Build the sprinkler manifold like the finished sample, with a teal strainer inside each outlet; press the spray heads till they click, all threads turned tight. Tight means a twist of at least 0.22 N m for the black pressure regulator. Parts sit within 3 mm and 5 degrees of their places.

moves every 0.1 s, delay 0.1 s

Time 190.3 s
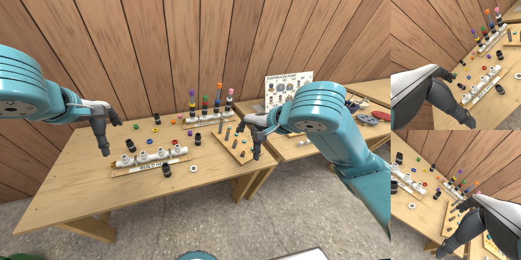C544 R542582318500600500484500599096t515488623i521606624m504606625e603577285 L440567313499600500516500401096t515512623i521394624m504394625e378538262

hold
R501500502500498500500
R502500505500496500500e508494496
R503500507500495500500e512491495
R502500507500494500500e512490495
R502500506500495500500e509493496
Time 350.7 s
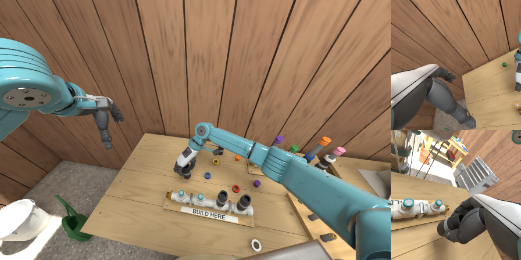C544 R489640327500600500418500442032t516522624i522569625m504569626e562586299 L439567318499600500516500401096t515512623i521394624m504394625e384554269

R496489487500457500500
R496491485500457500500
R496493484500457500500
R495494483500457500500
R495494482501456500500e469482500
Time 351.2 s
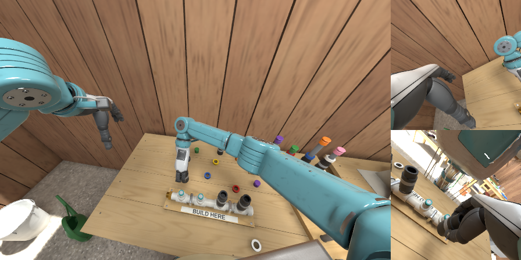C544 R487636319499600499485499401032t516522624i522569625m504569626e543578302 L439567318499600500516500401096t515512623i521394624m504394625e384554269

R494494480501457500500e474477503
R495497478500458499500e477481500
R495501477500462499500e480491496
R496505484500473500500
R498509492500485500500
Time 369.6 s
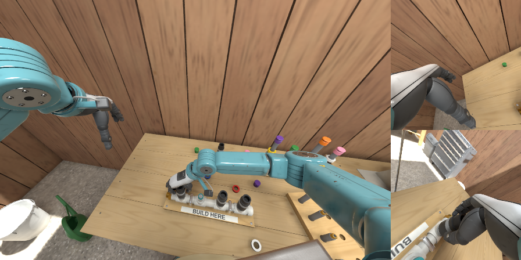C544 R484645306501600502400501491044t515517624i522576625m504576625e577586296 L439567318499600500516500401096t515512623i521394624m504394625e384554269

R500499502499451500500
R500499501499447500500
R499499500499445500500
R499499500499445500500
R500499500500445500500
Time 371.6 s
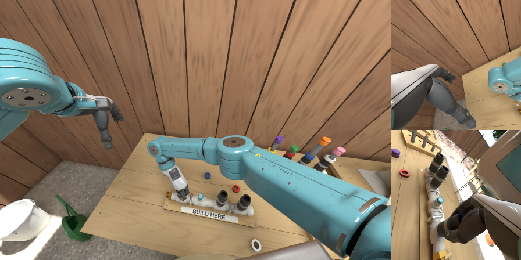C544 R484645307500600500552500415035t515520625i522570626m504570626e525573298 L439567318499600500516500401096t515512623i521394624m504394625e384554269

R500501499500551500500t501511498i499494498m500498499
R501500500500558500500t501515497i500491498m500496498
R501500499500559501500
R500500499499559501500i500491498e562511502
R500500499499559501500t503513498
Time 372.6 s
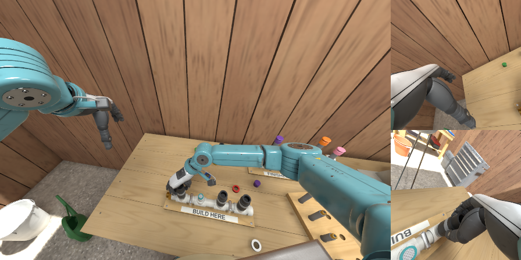C544 R483645307501600500402501481032t514523624i522570625m504570625e573582300 L439567318499600500516500401096t515512623i521394624m504394625e384554269

R499500498500549501500
R499500499500552501500
R499500499500556500500t505512497i499490498m500495499
R499500500501558500500
R499500500501559500500
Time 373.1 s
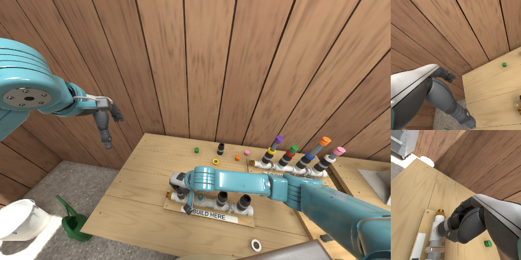C544 R483645307500600499427501569032t514523624i522570625m504570625e575598285 L439567318499600500516500401096t515512623i521394624m504394625e384554269

R499500500501560500500
R499500500500560500500e444519471
R499499499500553499500
R499499499501541499500
R499499499501526499500
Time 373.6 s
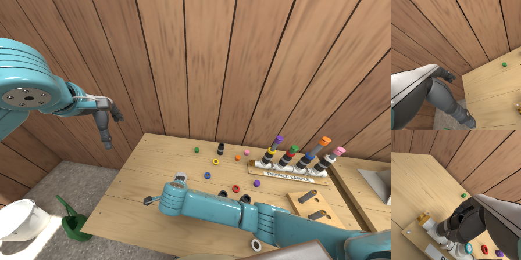C544 R483645307499600499520501598032t515522624i521570625m504569625e551611269 L439567318499600500516500401096t515512623i521394624m504394625e384554269

hold
Rt501513498
R499499499500500500500
hold
Rt501507499i500495499m500498499
R499499499500498500500t501500500i500499500m500499500
R499499499500493500500t500499500i500501500m500501500
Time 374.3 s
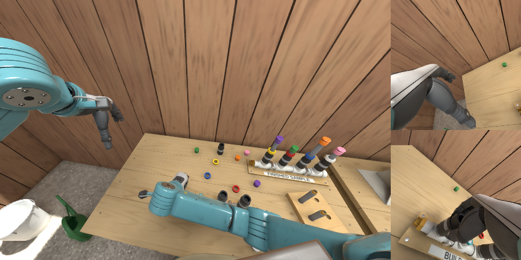C544 R483645307500600500535500594032t515522624i521570626m503570625e544611266 L439567318499600500516500401096t515512623i521394624m504394625e384554269

R499499499500487500500t500498500i500501500m500501500
R499500500500478500500t500497500i500502500m500502500e522498511
R500500500500468500500t500497500i500502500m500502500
R500500500500458500500t500497500i500503500m500504500
R501500499500449500500i500503500e548486525
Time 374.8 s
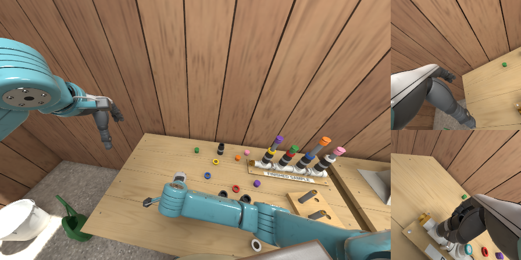C544 R483645307500600500503500600039t515519624i522573626m503573626e553610270 L439567318499600500516500401096t515512623i521394624m504394625e384554269

R501500499500444500500m501503500
R501500499499443500500
R501500500499443500500e533464535
R502500500499443501500
R502500501499445501500
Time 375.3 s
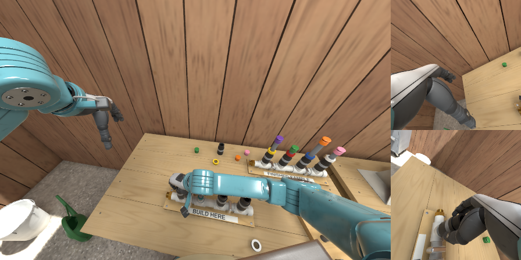C544 R483645306501600500418501557044t515518624i522576626m504577626e575598285 L439567318499600500516500401096t515512623i521394624m504394625e384554269

R501499502499450501500
R501499503500453500500
R500499502500454500500
R500499501499453500500
R500499501499448500500
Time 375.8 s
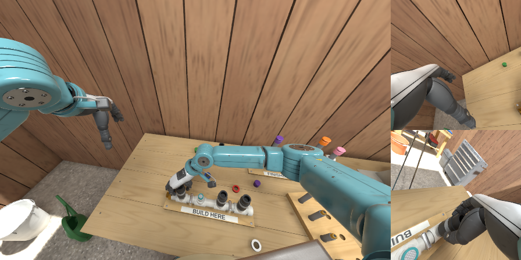C544 R483645307501600501405501468044t515518624i522576626m504577626e573582300 L439567318499600500516500401096t515512623i521394624m504394625e384554269

R500499501500444501500
R500499500500442501500
R500500500500442500500
R499500501500442499500
R499500501501442499500
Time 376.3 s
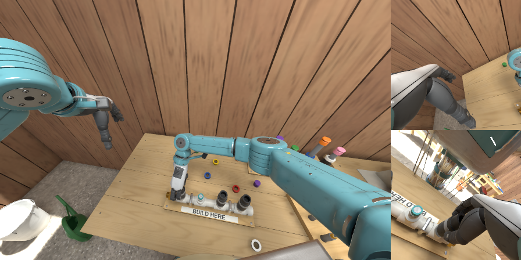C544 R484645307499600500477500403044t515518624i522576626m504577626e547578303 L439567318499600500516500401096t515512623i521394624m504394625e384554269

R500499501501442499500e449486488
R501500501501446499500
R500500501501457499500
R500500501501471500500
R500500501501486500500
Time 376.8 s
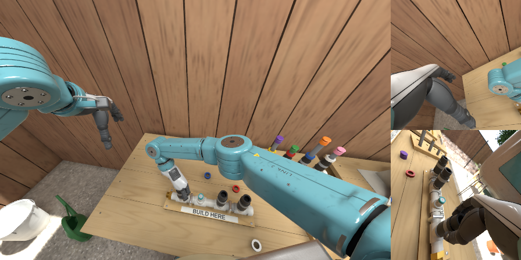C544 R484645307500600499567500426044t515518624i522576626m504577626e524572298 L439567318499600500516500401096t515512623i521394624m504394625e384553269

hold
hold
R500501500500502500500t500502500i500497500m500498500
R500501499500503500500t500506500i500493500m500494500
R500500499500503499500
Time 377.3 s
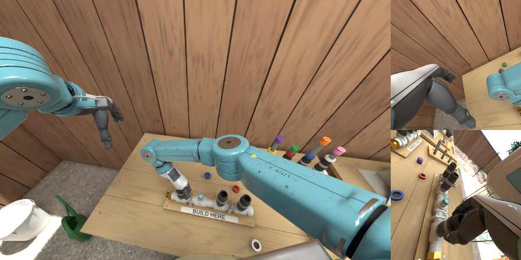C544 R483645307500600500575500434043t515518624i522576626m504576626e522572297 L439567318499600500516500401096t515512623i521394624m504394625e384553269

R500500500500504500500t500505500i500493500m500494500
R500500500500511500500t500499500i500498500m500494500
R501500500500521500500m500497499
R501501500500534500500t501506499i499494499m500499499
R500501500500544500500t501513498i499491498m500498499
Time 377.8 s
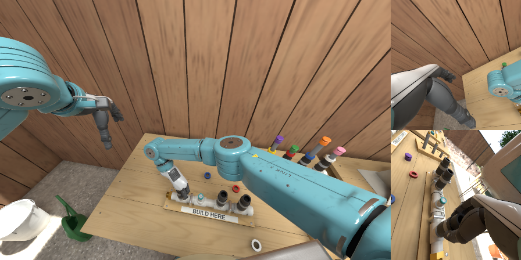C544 R484645307500600500562500422035t515519625i522570626m504569626e524573298 L439567318499600500516500401096t515512623i521394624m504394625e384553269

R500500500500549500500t501515498i499491498m500497499
R500500499500550500500t501514497i499490497m500495498e547510510
R500500499500551500500t502514497
R500500499500551500500
R500500500500550501500
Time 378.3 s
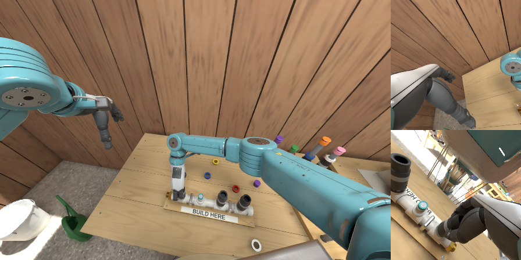C544 R484645307501600500479500402032t515522625i521569626m504570625e545579302 L439567318499600500516500401096t515512623i521394624m504394625e384554269

R500500500500550501500e550508496
R500500500500550500500
R500500500500548500500
R500500500500540500500
R500500500500530500500
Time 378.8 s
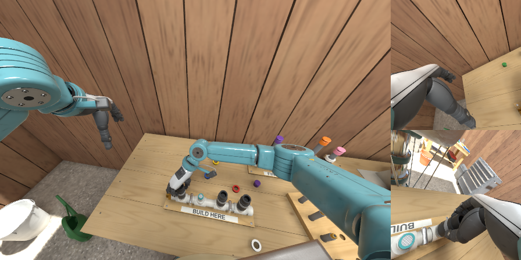C544 R483645307501600500410501457032t515522624i521569626m504570625e570583299 L439567318499600500516500401096t515512623i521394624m504394625e384554269

R500500500500517500500
hold
R500500500500501500500
hold
R501500500500502500500t503519495i499486496m500493498
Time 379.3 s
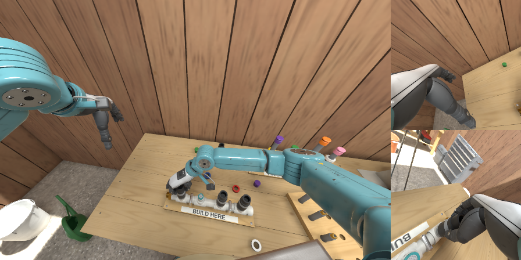C544 R483645306500600500401500484032t515522624i521569626m504570625e575585297 L439567318499600500516500401096t515512623i521394624m504394625e384554269

R500500500500514500500t505536487i499475491m500487496
R500500500500527500500t507551473i499464483m501481492
R500500500501533500500t508553471i498463482m501480492
R500499500501534500500t506548476i498466485m501481493
R500499501500535500500t505542481i498470488m501483494
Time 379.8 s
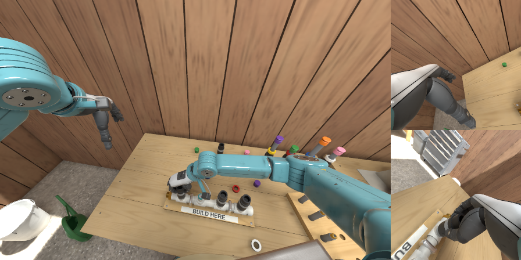C544 R483645306500600500401500516029t515524624i522568625m503569625e578589293 L439567318499600500516500401096t515512623i521394624m504394625e384554269

R500500501500535500500t506546477i497467486m501481493
R500500501500534500500t508548475i493468486m501480492
R499499500500532500500t511550472i490469485m501479491
R500499502501521500500t512549473
Rt511548475
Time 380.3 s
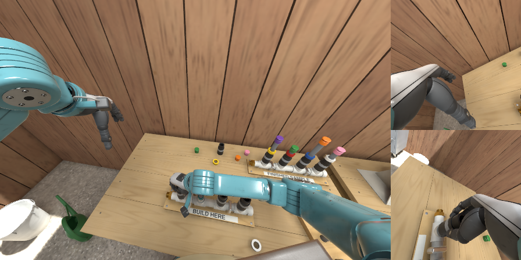C544 R483645306500600500430500571028t512525624i525566626m502570625e573602282 L439567318499600500516500401096t515512623i521394624m504394625e384554269

Rt510547476i496467484m504480492
Rt508546477i496467485m504482493
R501499501500501499500t507544479i496469486
R500500500500509499500t506543479m503483493
R500500500500518500500t506542480m502483493
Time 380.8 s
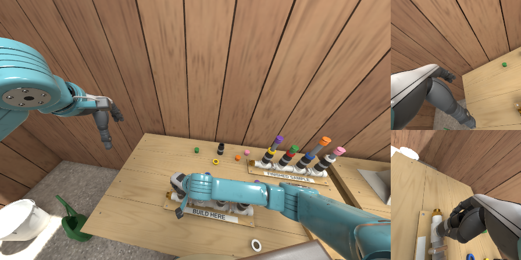C544 R483645307500600500436500576028t516525624i526567626m503569626e572603280 L439567318499600500516500401096t515512623i521394624m504394625e384554269

R500499500500522500500t506542481i494470487
R500499500500522499500e482508491
R500499500500514499500
hold
hold
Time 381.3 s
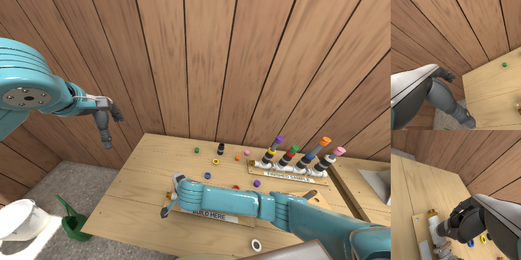C544 R483645307500600500464500593028t515525624i525567626m502569626e565607275 L440567318499600500516500401096t515512623i521394624m504394625e384554269

R501500500500509500500t507541482i495470487
R500500501500519500500
R501499501500523500500
R502500500500522499500t506542481
R502500500500514499500t506544479
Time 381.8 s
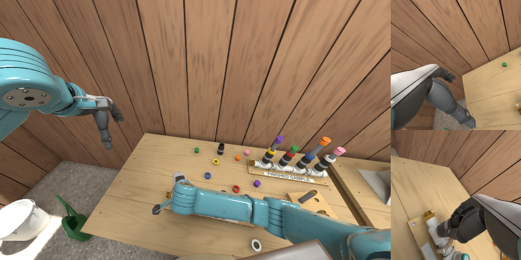C544 R483645307499600500486499599029t516524624i521568626m502569626e559610272 L439567318499600500516500401096t515512623i521394624m504394625e384554269

Ri499468486m503482492
Rt506545478
hold
R502499499499502500500
R501499500499510500500
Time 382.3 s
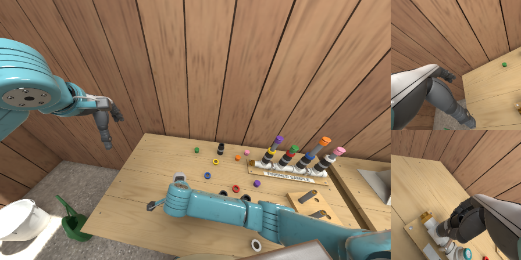C544 R482645307500600501498499600029t516524624i523567626m505569626e555610270 L439567318499600500516500401096t515512623i521394624m504394625e384554269

R501500500500519499500e482501495
R502499500500523499500
R503499500500522499500t510545478i496468485m500480492
R503499500500515500500
hold
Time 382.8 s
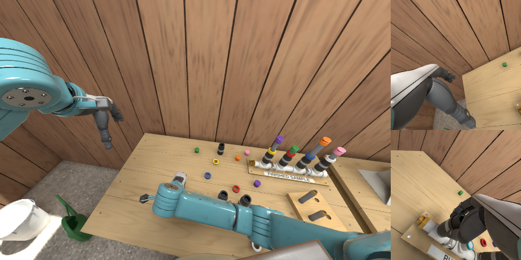C544 R482645307500600501527499596028t510525624i524566626m505571626e546611267 L440567318499600500516500401096t515512623i521394624m504394625e385554269

R504499499t515545477m500478491
hold
R504499499499501499500t512536486i496476490m500483494
R504499499499500499500t504513498i498492498m500494499
R504499499499498499500t499500500i500501500m500501500
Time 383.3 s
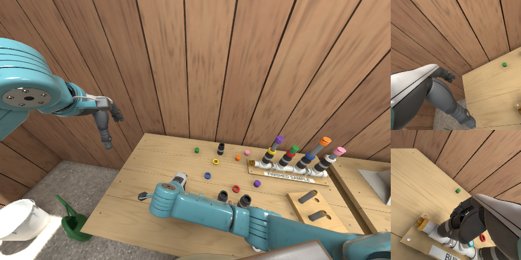C544 R482645307499600501531499595029t510525624i524566625m505571626e545611266 L440567318499600500516500401096t515512623i521394624m504394625e384554269

R504500499499491499500t500499500i500501500m500501500
R503500499499484499500t500499500i500501500m500502500
R502500499500473500500t499499499i500501499m500502499
R501500499500463500500t500495499i499504499m500505499e538494518
R500500498499455500500t503492499i498508499m499507499
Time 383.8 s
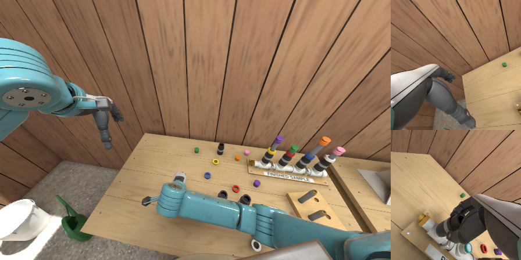C544 R483645307500600501508499600035t510521624i525570626m505574626e552611269 L439567318499600500516500401096t515512623i521394624m504394625e384554269

R500500498499450500500t504495500i497508500m499504500
R500500499499448500500t504499501i498504500m499500500e542477528
R500500499500451500500i498500500m500497500
R500499499500469501500t502502500i499499500m500497500
R500499499t501501500
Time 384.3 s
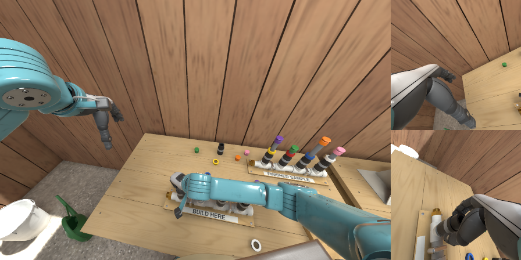C544 R483645307501600501429500571047t514516624i522577625m504578625e573602282 L439567318499600500516500401096t515512623i521394624m504394625e384554269

Rt501501500
hold
Rt500502500i500498500m500497500
R500500501499500500500t500508500i500492500m500492500
Rt500511500i500488500m500488500
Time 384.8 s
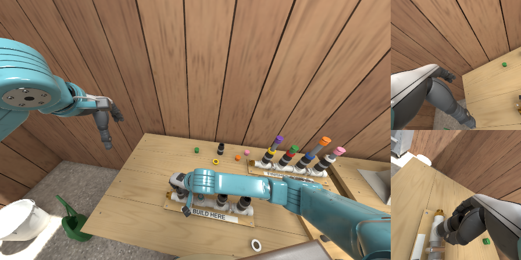C544 R483645307500600501423500563043t515517624i521576625m504575625e575600283 L439567318499600500516500401096t515512623i521394624m504394625e384554269

R500500500499501500500t500511500i500489500m500489500
R501500500500503500500t501508499i500495499m500497499
R501501499500503500500t503531489i499483494m500491495
R501501499500504500500t506548476i499470487m500484492
R500500500500513500500t508552471i498466484m500480491
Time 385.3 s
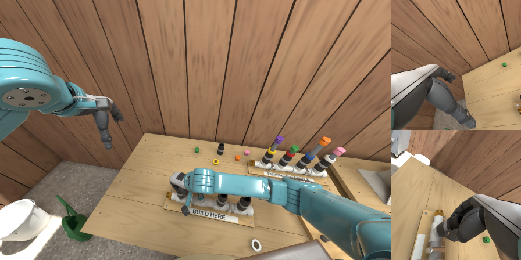C544 R483645307500600500425500566031t515523625i521569626m504570626e574600283 L439567318499600500516500401096t515512623i521394624m504394625e384554269

R499500500500522500500t508552470i494464483m501477491
R499499502500526500500i489471486m501474489e482512488
R501499505500526499500t516551470i493470485m502472489
R504499506500518499500i495471486
Rt523549473i496475488m503473489
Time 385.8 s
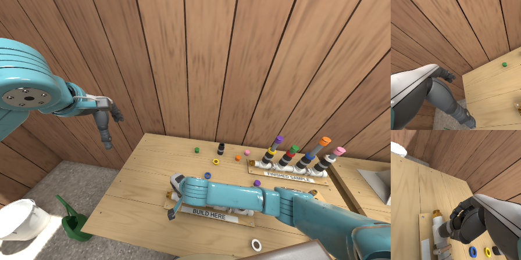C544 R482645306499600499450501587025t502527623i524562624m502573626e568606277 L440567318499600500516500401096t515512623i521394624m504394625e385554269

Rt524546477i496478490m502474490
Rt525543479i496479491m502475491
Rt519533488i495484493m502482494
R502500503500504499500t504512497i493495498m499494498
R503500504501505499500t496500499i498500500m499500500
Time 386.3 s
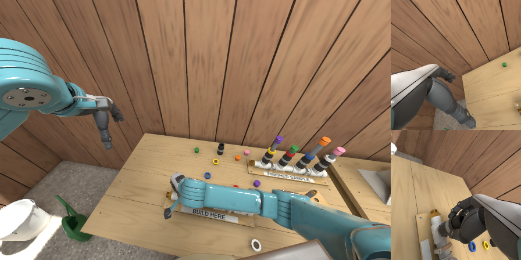C544 R482645306499600499455501589026t506526623i528561624m504573626e566606277 L439567318499600500516500401096t515512623i521394624m504394625e384554269

R505500505501505499500t494499499i499502500m499501500
R505499505500504499500t496499499i499502500m499501500
R505494504500503499500t497499499i499502499m499502499
R503487502t501495500i498504500m500505500
R501476501t507489501i496510500m501509500
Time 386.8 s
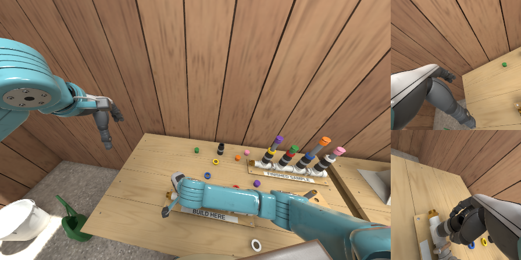C544 R483644307500600499460501592033t502523623i527567625m502575626e565607276 L439567318499600500516500401096t515512623i521394624m504394625e384554269

R501468501t510486502i496517500m501513500
R505471507t509488501i496517500m501512499
R511480515i498509500m501507499e507491513
R520492526t503497500m501501500e518489512
R527500536500501500500m501497500e526489509
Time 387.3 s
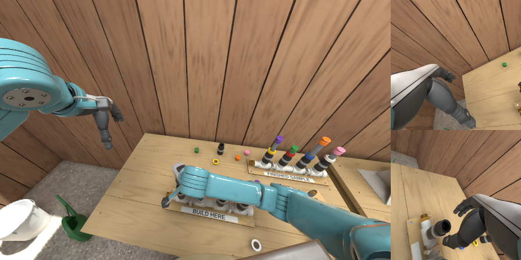C544 R485631310500600499460500592066t513508624i521587625m503591625e566604281 L439567318499600500516500401096t515512623i521394624m504394625e384554269

R531506540m500496500e529489506
R532508541500501500500t501500500m500497500e527488505
R532509542500502500500
R532508542
R532508542
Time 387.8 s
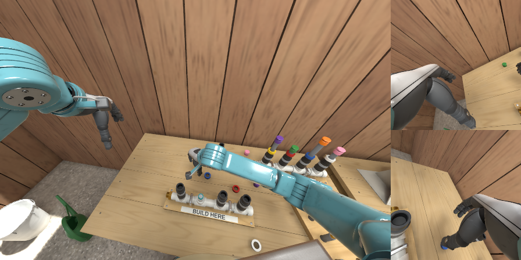C544 R501634330500600499462501593065t515507624i521587625m504587625e579598284 L439567318499600500516500401096t515512623i521394624m504394625e384554269

R532508542500501500500
R532509541500502500500
R532508541501502500500
R532508541
R532508542500501500500
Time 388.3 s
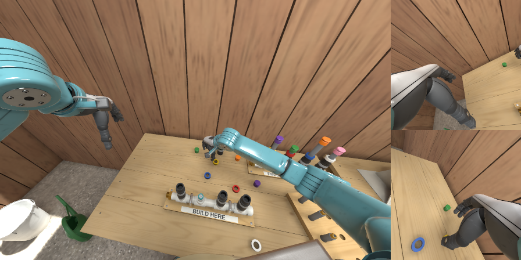C544 R519638353500600499464501593065t515507624i521587625m504586625e586592286 L439567318499600500516500401096t515512623i521394624m504394625e384554269

R532508542500502500500
R531509541
R529511537501501500500
R525512532
R516513520
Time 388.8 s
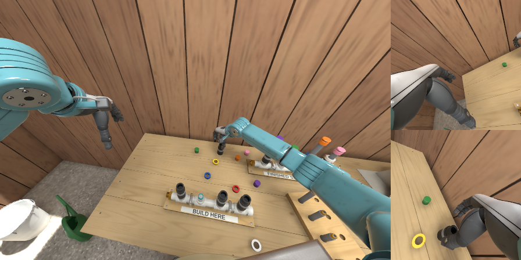C544 R536643374500600499466501594065t515507624i521587625m504586625e585587292 L439567318499600500516500401096t515512623i521394624m504394625e384554269

R507513509
R502508503
hold
hold
hold
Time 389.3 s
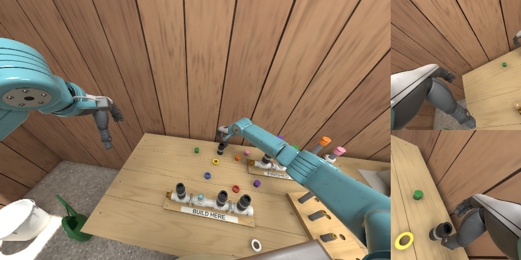C544 R540648380500600499466500594065t515507624i521587625m504586625e581586294 L439567318499600500516500401096t515512623i521394624m504394625e384554269

hold
R500506499t500505500i500495500m500495500
R501513499
R501520499t500505500i500495500m500495500
R501524500t500504500i500495500m500495500
R500526499t500504500i500495500m500495500
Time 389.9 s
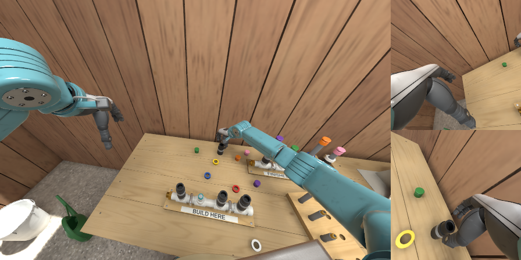C544 R541653380500600499467500594055t515511624i521582625m504582625e579587294 L439567318499600500516500401096t515512623i521394624m504394625e384554269

R500524499t500504500i500495500m500495500
R500519500t500504500i500495500m500495500
R500513500t500504500i500495500m500495500
Rt500504500i500495500m500495500
R500502500t500504500i500495500m500495500
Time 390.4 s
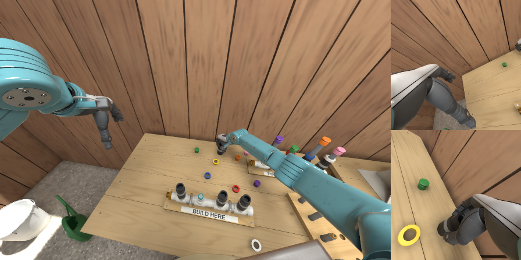C544 R541664379500600499466500594042t515517624i521574625m504574625e573590294 L439567318499600500516500401096t515512623i521394624m504394625e384554269

Rt500504500i500495500m500495500
Rt500504500i500495500m500495500
Rt500502500i500499500m500499500
Rt500508499i500497499m500499499
Rt501513497i500494498m500497498
Rt501514497i500493498
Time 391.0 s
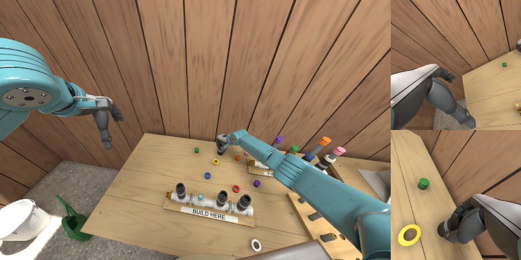C544 R541664379500600500466500594034t515520625i521569625m504569626e572590294 L439567318499600500516500401096t515512623i521394624m504394625e384554269

Rt501514497i499491498m500494498
hold
hold
R499493499500498500500
R498486495500493500500e517496499
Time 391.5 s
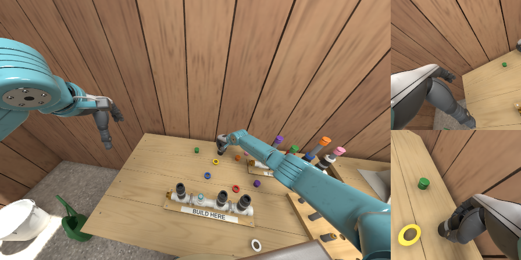C544 R541664379500600500466500594032t515522624i521569625m504569625e572590294 L439567318499600500516500401096t515512623i521394624m504394625e384554269

R493480484501482500500
R487478471500471500500
R483480462500461500500
R482484460500456500500
R483487462499454500500
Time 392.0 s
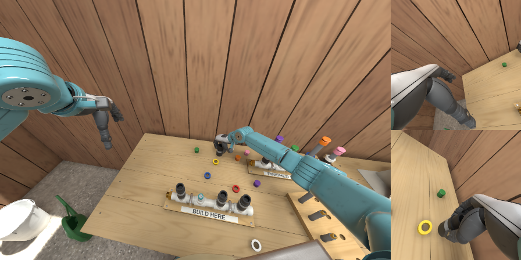C544 R536655369501600500432500574032t515522624i521569625m504569625e585588291 L439567318499600500516500401096t515512623i521394624m504394625e384554269

R484487464499453500500
R484487467499453501500
R484488468499453501500
R485489468499453500500
R485488469500453500500
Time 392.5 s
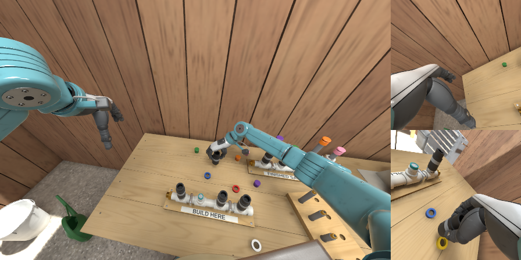C544 R527648350501600501400501498032t515522624i521569625m504569625e585585293 L439567318499600500516500401096t515512623i521394624m504394625e384554269

R485489469500453500500
R485489469499453500500
R485489468499453499500e475491513
R485488468499453499500e476491511
R485488467499453500500e476493508
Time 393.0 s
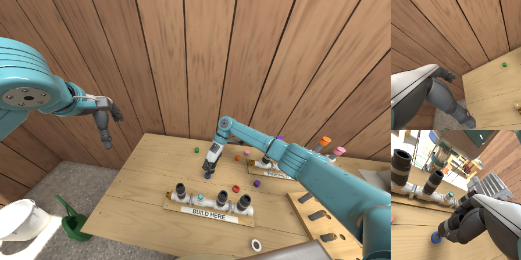C544 R519643333500600501437501423032t515522624i521569625m504569625e574582299 L439567318499600500516500401096t515512623i521394624m504394625e384554269

R484488465499454500500
R482487462500454499500e477491508
R481486461500455499500e478481512
R482489461499461500500e479477513
R484494464499469500500e479478511
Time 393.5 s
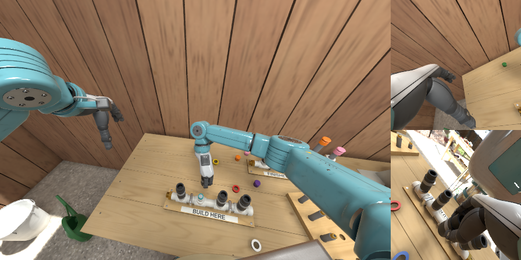C544 R510636314500600502517502401032t515522624i521569625m504569625e562577304 L439567318499600500516500401096t515512623i521394624m504394625e384554269

R490502476499480500500e483489505
R495508490499490500500e489499500
R499507497
R500503499500499500500
hold
